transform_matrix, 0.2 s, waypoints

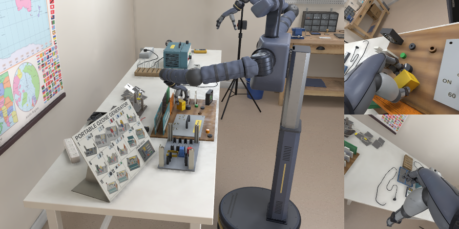R 362 -411 441, 0 0 -100, 100 0 0, 96, tips 15 -12 123, 21 106 124, 4 106 125, -13 107 122, -28 104 102. L 535 39 64, -1 0 -100, 60 80 0, 29, tips 15 -23 124, 24 -69 125, 6 -66 125, -9 -41 57, -21 -40 52. Base. Camera -45 1949 909, 29 -86 -42, -95 -32 0
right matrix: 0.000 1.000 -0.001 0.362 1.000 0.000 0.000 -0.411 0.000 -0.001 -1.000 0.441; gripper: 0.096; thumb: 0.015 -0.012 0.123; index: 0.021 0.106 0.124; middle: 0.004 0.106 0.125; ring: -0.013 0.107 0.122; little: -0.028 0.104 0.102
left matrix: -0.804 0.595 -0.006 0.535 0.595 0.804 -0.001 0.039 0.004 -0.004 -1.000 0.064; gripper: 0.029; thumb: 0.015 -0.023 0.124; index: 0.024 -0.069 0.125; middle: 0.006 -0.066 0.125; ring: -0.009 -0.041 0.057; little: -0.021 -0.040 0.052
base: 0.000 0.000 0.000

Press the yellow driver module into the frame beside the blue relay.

right matrix: 0.000 1.000 0.000 0.362 1.000 0.000 0.000 -0.411 0.000 0.000 -1.000 0.441
left matrix: -0.803 0.596 -0.005 0.535 0.596 0.803 -0.001 0.038 0.004 -0.004 -1.000 0.064; gripper: 0.014; thumb: 0.018 -0.051 0.115; index: 0.023 -0.056 0.122; middle: 0.005 -0.052 0.119; ring: -0.010 -0.042 0.057
